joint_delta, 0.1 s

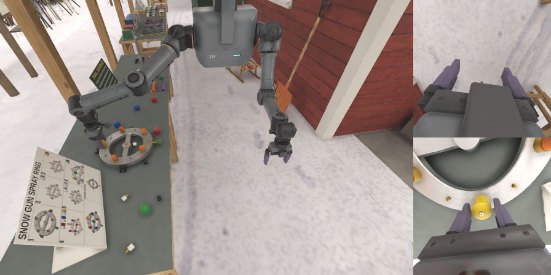R joints 62 33 90 43 83 -27 -78, 329 -734 65, 0 0 -100, 100 7 0, 49. L joints 20 -1 -6 83 4 -103 2, 542 206 48, 0 0 -100, 0 -100 0, 94. Torso joints 522. Base. Camera 1157 -175 832, -73 4 -69, 8 100 -3

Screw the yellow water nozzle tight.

R500500500500500501500483
